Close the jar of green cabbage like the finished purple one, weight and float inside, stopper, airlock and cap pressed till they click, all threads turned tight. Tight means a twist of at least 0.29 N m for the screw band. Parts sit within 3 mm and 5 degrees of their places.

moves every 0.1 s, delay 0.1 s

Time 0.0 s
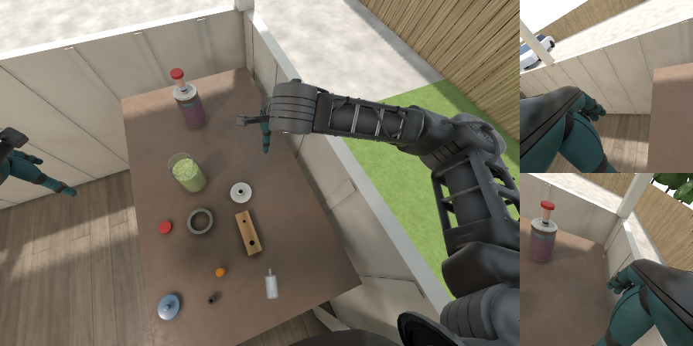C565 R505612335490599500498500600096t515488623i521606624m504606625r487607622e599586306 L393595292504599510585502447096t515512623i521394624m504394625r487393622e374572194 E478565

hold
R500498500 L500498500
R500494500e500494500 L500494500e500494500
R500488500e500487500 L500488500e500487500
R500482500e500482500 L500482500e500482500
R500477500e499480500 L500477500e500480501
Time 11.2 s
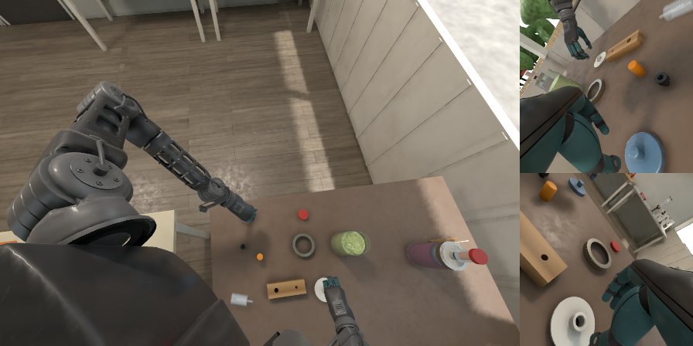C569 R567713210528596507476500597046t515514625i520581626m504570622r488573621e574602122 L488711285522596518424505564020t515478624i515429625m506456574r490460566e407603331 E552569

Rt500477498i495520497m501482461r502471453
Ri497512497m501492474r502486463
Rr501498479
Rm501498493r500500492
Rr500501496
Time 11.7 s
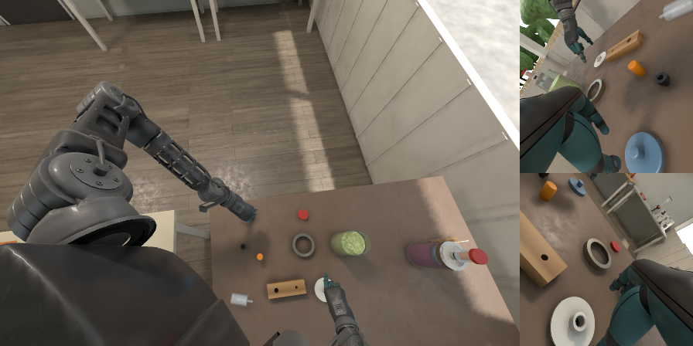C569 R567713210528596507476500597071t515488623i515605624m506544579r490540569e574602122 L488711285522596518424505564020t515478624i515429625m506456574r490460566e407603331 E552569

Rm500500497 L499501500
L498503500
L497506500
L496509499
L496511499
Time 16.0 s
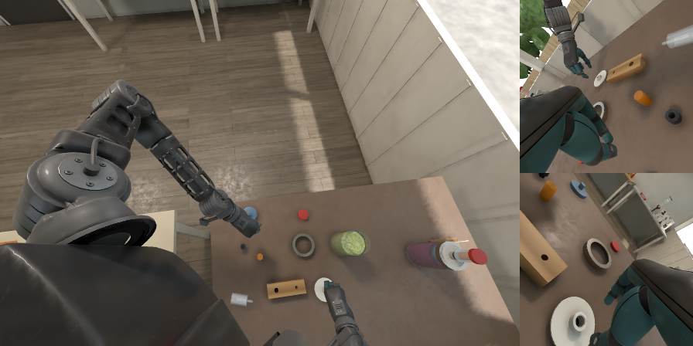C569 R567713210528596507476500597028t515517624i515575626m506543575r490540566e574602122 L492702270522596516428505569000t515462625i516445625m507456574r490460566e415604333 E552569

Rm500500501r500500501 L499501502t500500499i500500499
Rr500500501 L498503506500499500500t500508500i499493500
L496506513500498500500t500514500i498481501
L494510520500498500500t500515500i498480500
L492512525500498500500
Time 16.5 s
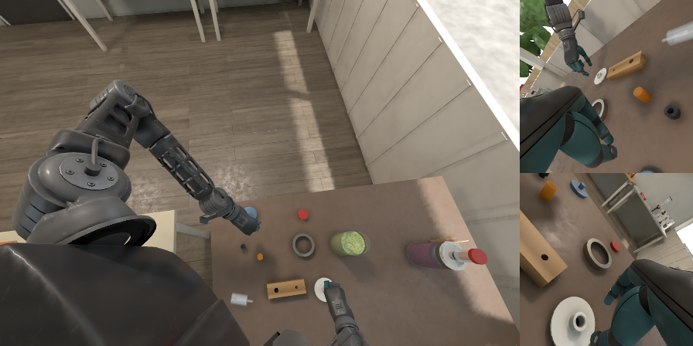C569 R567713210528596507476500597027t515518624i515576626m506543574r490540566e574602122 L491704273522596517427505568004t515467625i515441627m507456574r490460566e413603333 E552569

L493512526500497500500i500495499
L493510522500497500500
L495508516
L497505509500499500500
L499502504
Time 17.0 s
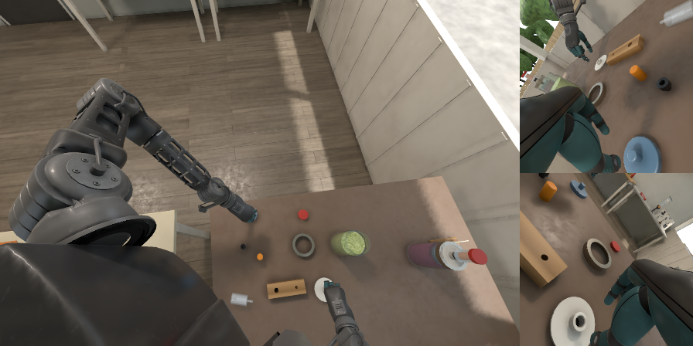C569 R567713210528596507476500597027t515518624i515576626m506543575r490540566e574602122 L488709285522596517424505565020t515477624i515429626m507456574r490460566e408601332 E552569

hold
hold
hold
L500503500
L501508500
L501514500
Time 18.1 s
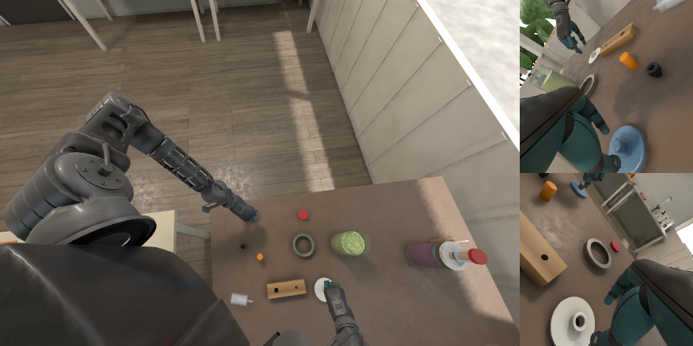C569 R567713210528596507476500597027t515518624i515576626m506543575r490540566e574602122 L488721286521596517424505565020t515478624i515429626m507456574r490460566e409610327 E552569

L500508500
L500505500
L500502500
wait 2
Lt500494500i500506500
hold
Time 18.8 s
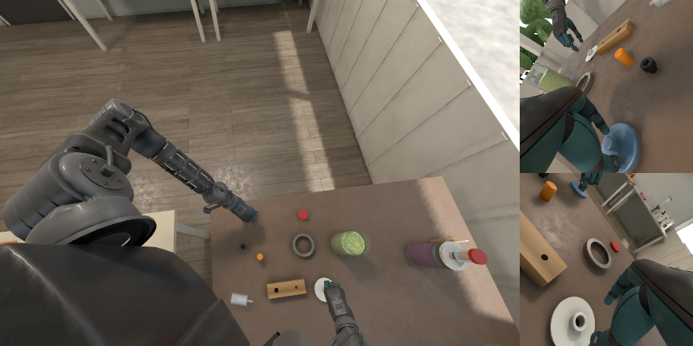C569 R567713210528596507476500597027t515518624i515576626m506543575r490540566e574602122 L488723286521596518424505565020t515478624i515429626m507456574r490460566e409612326 E552569

Lt500495500i500507500
Lt500496500i500506500
Lt500496500i500507500
Lt500496500i501507500
Lt500499500i500503499
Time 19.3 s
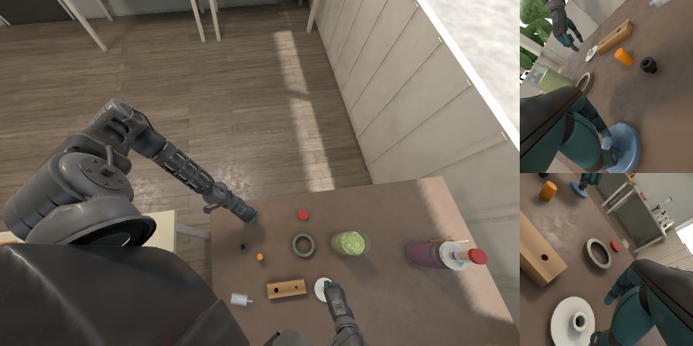C569 R567713210528596507476500597027t515518624i515576626m506543575r490540566e574602122 L488723286521596518424505565008t515470624i515438626m507456574r490460566e409612326 E552569

Lt500494498i501508497
Lt501489496i502513495m500500497r500500497
Lt502485495i503515494
Lm500500497r500500497
Li502514496m500500497r500500497
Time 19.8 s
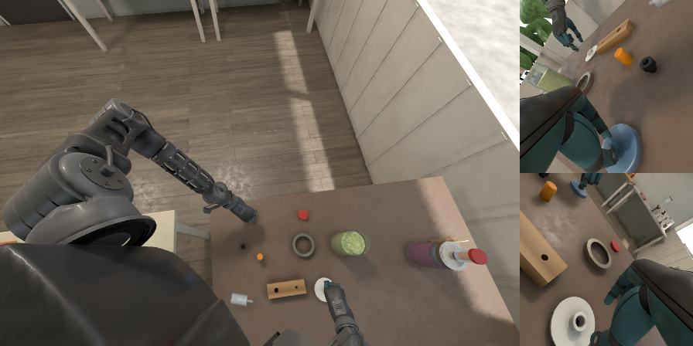C569 R567713210528596507476500597027t515518624i515576626m506543575r490540566e574602122 L488723286521596518424505565006t515469624i516441625m507456572r490460563e409612326 E552569

Lm500500497
Li502514495m500500497r500500497
hold
Lt502483495i503516494m500500497r500499497
L500496500t502481494i503517493m500500497
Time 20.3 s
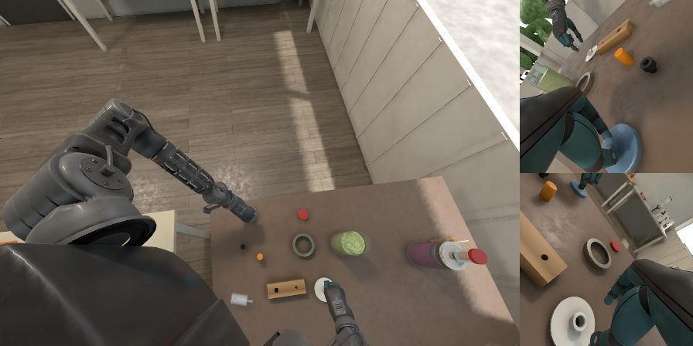C569 R567713210528596507476500597027t515518624i515576626m506543575r490540566e574602122 L488723286521596518424505565006t515469624i516441626m507456567r490459559e409612326 E552569

L500491499m500500497r500499498
L502482495m500500497r500499499
L505475488500501500500m500499498r500499499
L509467479500503500500r500499499e512485515
L512463471500504500500e515486515
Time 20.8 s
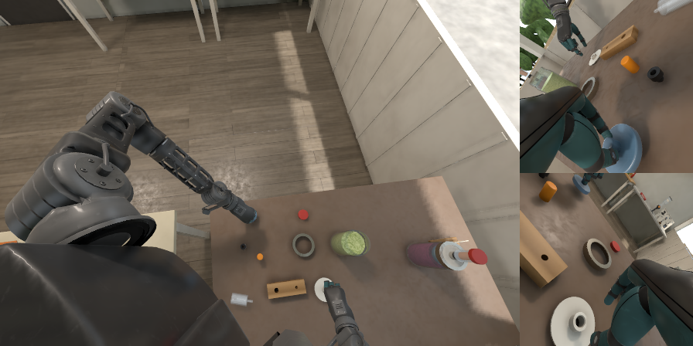C569 R567713210528596507476500597027t515518624i515576626m506543575r490540566e574602122 L489715282522596518425505565006t515469624i517441625m507455563r490458556e411606331 E552569

L516461464500505500500e521493511
L520462460500505500500e526499509
L528466462500506500500
L536470468500506500500
L546475474500506500500
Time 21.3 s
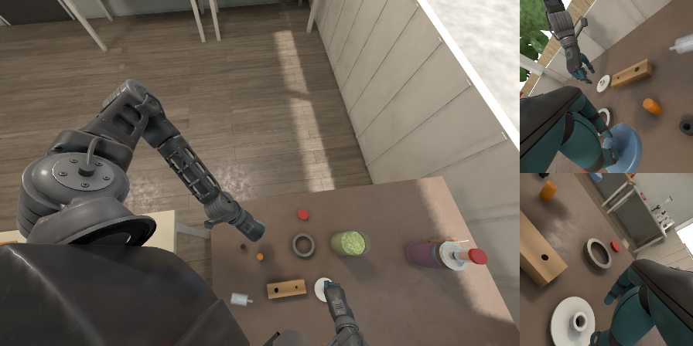C569 R567713210528596507476500597027t515518624i515576626m506543575r490540566e574602122 L501695263523596516431505572006t515469624i517441625m507455563r490457556e427606335 E552569

L552479478500506500500
L556481481500505500500e564498499
L557481482499505500500e565492496
L558481482499506500500t503481494e564488492
L558481482500506500500e561485488
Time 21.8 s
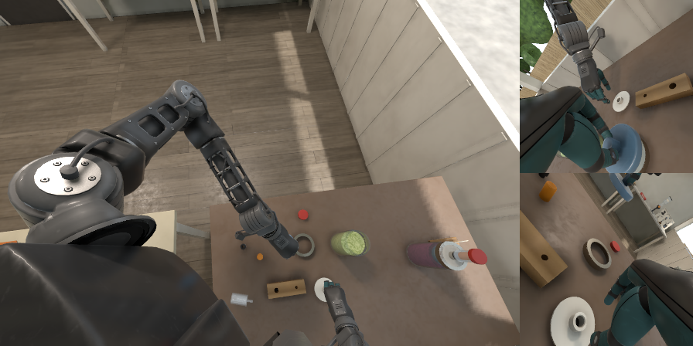C569 R567713210528596507476500597027t515518624i515576626m506543575r490540566e574602122 L527686253524596513438505578006t515469624i517441625m507455563r490457556e454606335 E552569

L558481482500505500500e559481484
L557482483500505500500e556477481
L556484487500506499500e553471479
L555486492500506499500e547467478
L549490502500505500500e539465479
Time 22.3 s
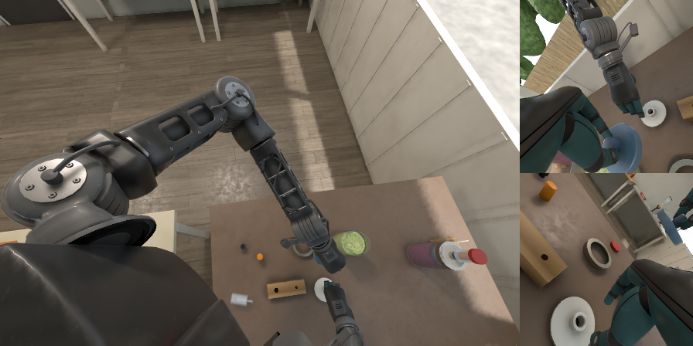C569 R567713210528596507476500597027t515518624i515576626m506543575r490540566e574602122 L558676243526596511447505585006t515469624i517441625m507455563r490457556e486594326 E552569

L542494510499504500500
L538496515499504500500e524471482
L535496518500503500500e514492487
L531498519500503500500e501517495
L523500516
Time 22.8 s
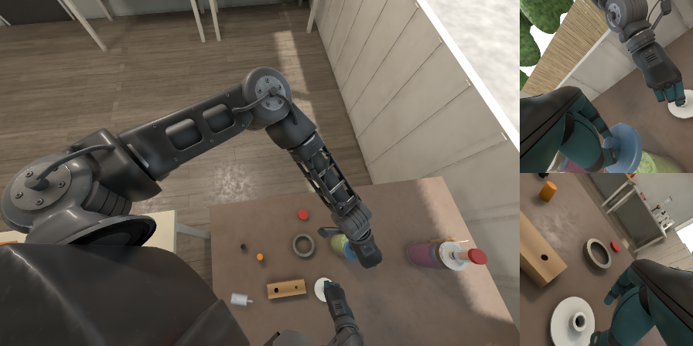C569 R567713210528596507476500597027t515518624i515576626m506543575r490540566e574602122 L582673248527596508454505589006t515469624i517441625m507455563r490457556e501580316 E552569

L517500512500502500500
L510500506
L503500503
L500500500500500499500
hold
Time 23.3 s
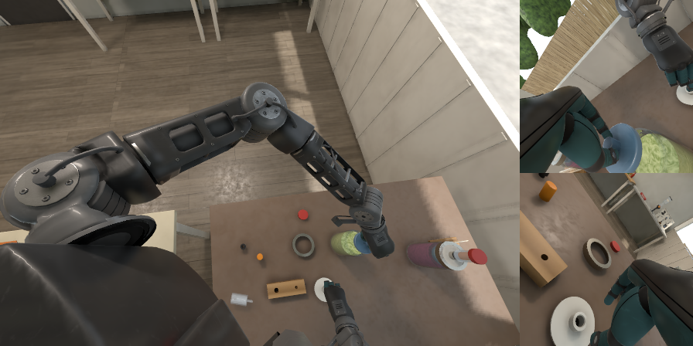C569 R567713210528596507476500597027t515518624i515576626m506543575r490540566e574602122 L589673254527596508457505590006t515469624i517441625m507455563r490457556e500588315 E552569

Lt504481494
hold
L500501501
L500504501
L500510500
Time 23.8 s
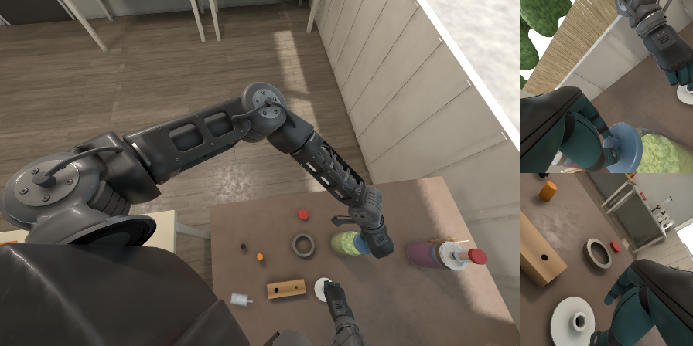C569 R567713210528596507476500597027t515518624i515576626m506543575r490540566e574602122 L589673254527596507457505590006t517469624i517441625m507455563r490457556e500588315 E552569

L499514500
L499517500501500500500
L500520500
L500521500
L500520500e500513492
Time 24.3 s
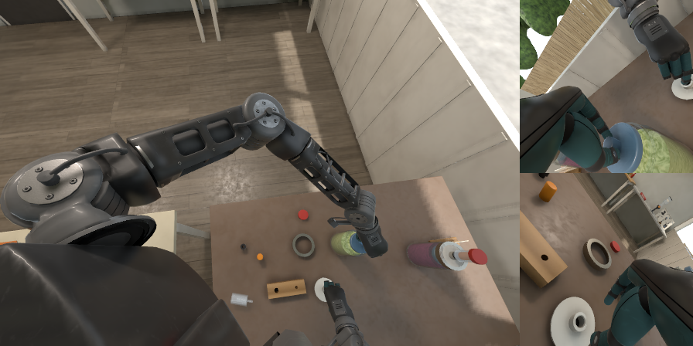C569 R567713210528596507476500597027t515518624i515576626m506543575r490540566e574602122 L589681254527596508457504590006t517469624i517441625m507455563r490457556e500594312 E552569

L500518500t501481494e500512492
L501517500e499513493
L500514500e499511494
L500510500e499508495
L501506500e499505497
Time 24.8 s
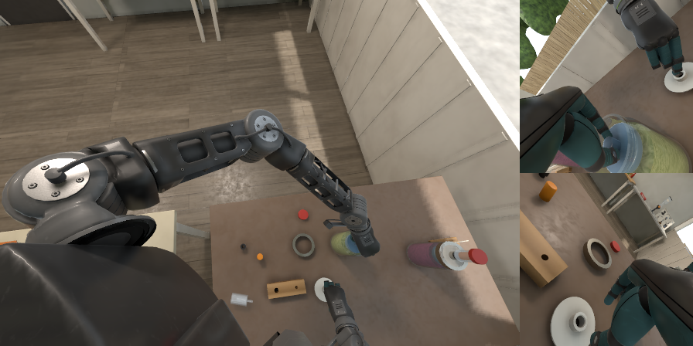C569 R567713210528596507476500597027t515518624i515576626m506543575r490540566e574602122 L589691254527596508457504590006t517469624i517441625m507455563r490457556e499601308 E552569

L500504500t501484495i501515495e500503498
Lt500493498i500506498
L500500501t501501500i501500500
Lt501503500i501498500
Lt500504500i500496500
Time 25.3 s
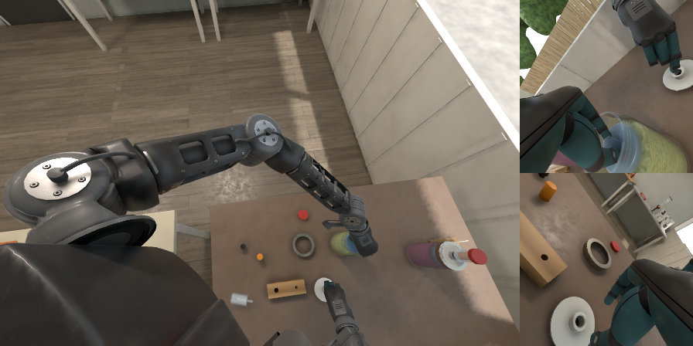C569 R567713210528596507476500597027t515518624i515576626m506543575r490540566e574602122 L589693254527596508457505590008t516470624i516439626m507455563r490457556e499603307 E552569

Lt500503500
Lt500501500i500497500m500500502r500501502
Lt499499500i499498500m500499504r500501505
Lt499499500m500501505r500501505
Lm499502507r500501506
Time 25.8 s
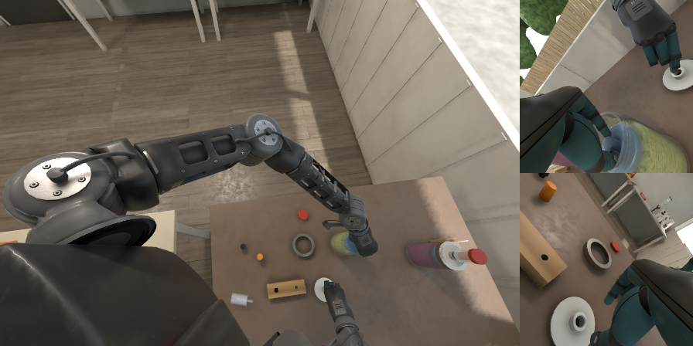C569 R567713210528596507476500597027t515518624i515576626m506543575r490540566e574602122 L589693254527596508457504590013t516473624i516435626m507454566r490458559e499603307 E552569

Lt499500500r500501505
Lm500500505r500501504
Lm500500502
Lm500500502
L500497500
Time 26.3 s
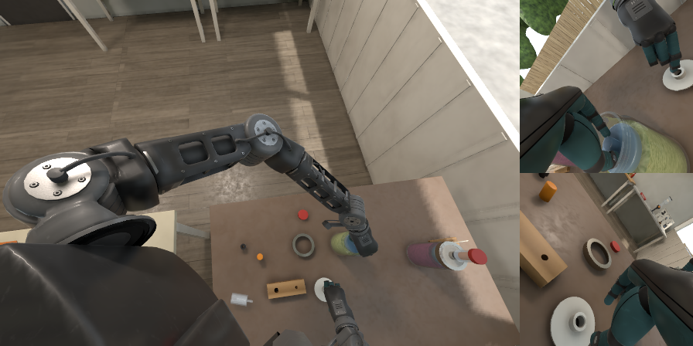C569 R567713210528596507476500597027t515518624i515576626m506543575r490540566e574602122 L589693254527596508457504590012t515472624i515434626m506456573r490460566e499603307 E552569

L500494500m500500501
L500488500
L500482500
L499477503
L496475507
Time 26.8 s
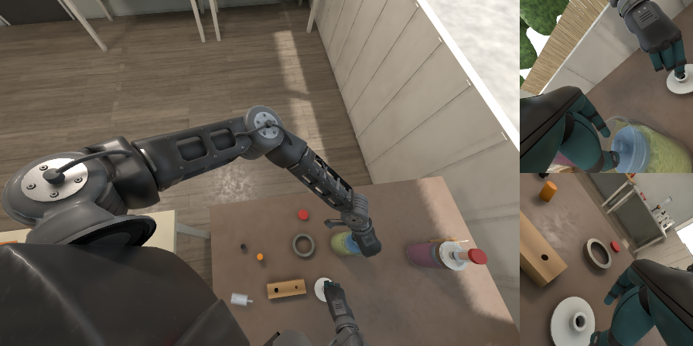C569 R567713210528596507476500597027t515518624i515576626m506543575r490540566e574602122 L589687254527596508457505590012t515472624i515434626m506457574r490460566e499599310 E552569

L492478516e492481520
L487484526e485485524
L482490537e477494527
L478495544e469499529
L476499549e465502528
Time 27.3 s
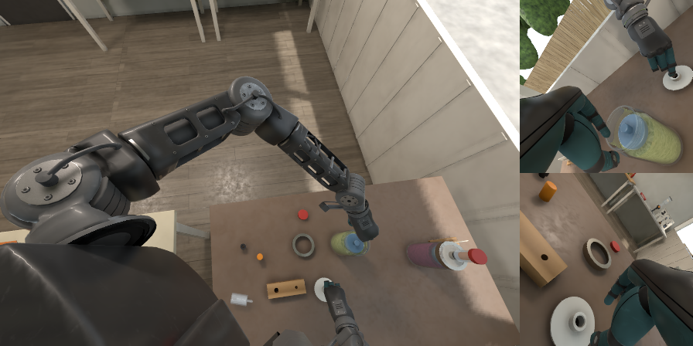C569 R567713210528596507476500597027t515518624i515576626m506543575r490540566e574602122 L581678270527596509457504590012t515472624i515434626m506457574r490460566e489590325 E552569

L476500550e463503525
L478501545e468504519
L482501538
L487500527
L491500518
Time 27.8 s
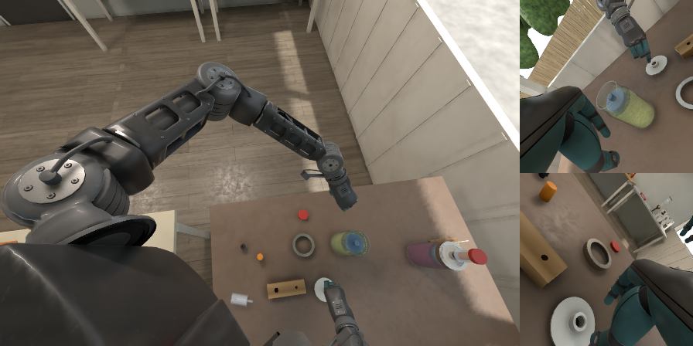C569 R567713210528596507476500597027t515518624i515576626m506543575r490540566e574602122 L570678292527596508457505590012t515472624i515434626m506457574r490460566e473592334 E552569

L496500509
hold
hold
R500503500
R499507500
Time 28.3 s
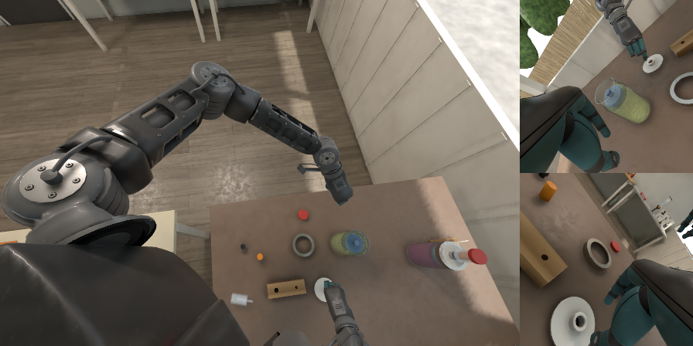C569 R567714210528596507476500597027t515518624i515576626m506543575r490540566e574602122 L569678294527596508457505590012t515472624i515434626m506457574r490460566e471593335 E552569

R498512500
R499516499
R499518500
R499518500
R500515500
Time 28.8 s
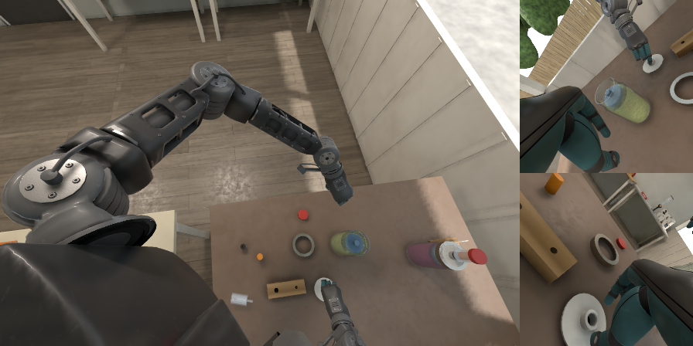C569 R566721210528596507476500597027t515518624i515576626m506543575r490540566e572607124 L569678294527596508457505590012t515472624i515434626m506457574r490460566e471593335 E552569

R500511500
R500508500
R500505500
hold
hold
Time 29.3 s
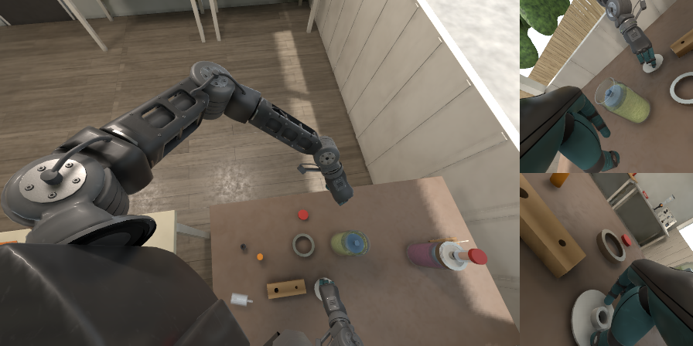C569 R566726210528596507476500597027t515518624i515576626m506543575r490540566e570611125 L570678294527596508457505590012t515472624i515434626m506457574r490460566e471593335 E552569

hold
R500499500t500506500i500495500
hold
Rt500505500i500494500
Rt500505500i500494500
Rt500504500i500494500
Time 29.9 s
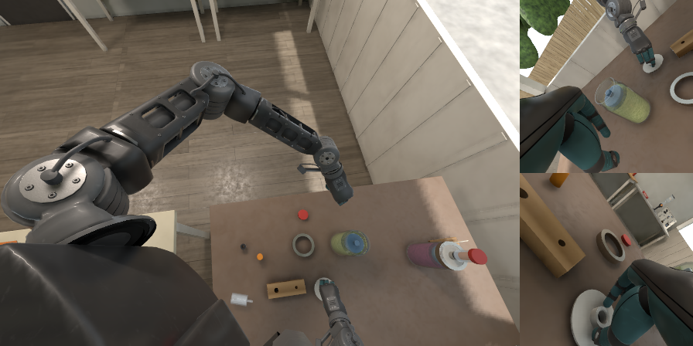C569 R566725210528596507476500597018t515524624i515570626m506543575r490540566e570611125 L569678294527596508457505590012t515472624i515434626m506457574r490460566e471593335 E552569

Rt500504500i500494500
Rt500502500i500499500
Rt500505498i500494498m500500499r500500499
Rt501511497i501489497m500500497r500500497
Rt501515496i502485495
Ri502486496m500500497r500500497
